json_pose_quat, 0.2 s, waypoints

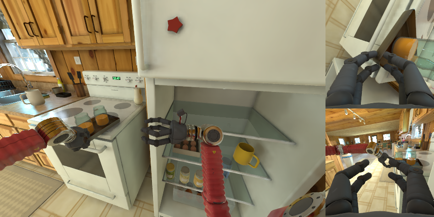R 451 -166 174, 55 83 4, 83 -55 -7, 44, tips 18 -31 147, 18 29 147, -18 29 147, -18 -29 147. L 727 87 21, 66 -13 -74, 73 -13 68, 11, tips 17 13 147, 18 -13 146, -18 -9 145, -18 18 147. Camera 125 -47 421, 78 -46 -42, -50 -86 0
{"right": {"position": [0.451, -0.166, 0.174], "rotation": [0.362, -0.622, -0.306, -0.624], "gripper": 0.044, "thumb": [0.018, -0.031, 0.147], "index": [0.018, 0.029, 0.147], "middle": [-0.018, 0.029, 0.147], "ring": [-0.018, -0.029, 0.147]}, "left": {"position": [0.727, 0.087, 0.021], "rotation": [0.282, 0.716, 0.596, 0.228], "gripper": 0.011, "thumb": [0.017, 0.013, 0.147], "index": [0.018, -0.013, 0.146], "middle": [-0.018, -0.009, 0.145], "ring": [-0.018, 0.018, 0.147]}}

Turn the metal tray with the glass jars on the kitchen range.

{"right": {"position": [0.491, -0.135, 0.158], "rotation": [0.339, -0.671, -0.270, -0.602], "gripper": 0.037, "thumb": [0.018, -0.028, 0.147], "ring": [-0.018, -0.029, 0.146]}, "left": {"position": [0.731, 0.115, 0.024], "rotation": [0.302, 0.743, 0.553, 0.224], "gripper": 0.000, "thumb": [0.019, -0.021, 0.124], "index": [0.018, 0.032, 0.112], "middle": [-0.018, 0.034, 0.112], "ring": [-0.018, -0.030, 0.112]}}
